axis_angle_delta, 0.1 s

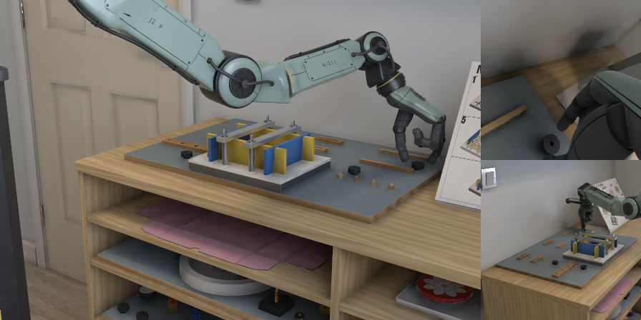R 809 -232 49, -1 0 -100, 55 -84 -1, 23, tips 20 27 149, 20 86 150, 8 52 89, -13 48 79. Base. Camera -442 -1012 495, 64 70 -31, 74 -68 0

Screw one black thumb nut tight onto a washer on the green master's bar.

position: 0.1 -0.1 -1.1; rotation: -0.21 -0.96 0.21 0.2; gripper: 2.2; thumb: 0.0 0.0 0.0; index: 0.0 -0.1 -0.1; middle: 0.0 0.0 0.0; ring: 0.0 0.0 0.0
base: 0.0 0.0 0.0
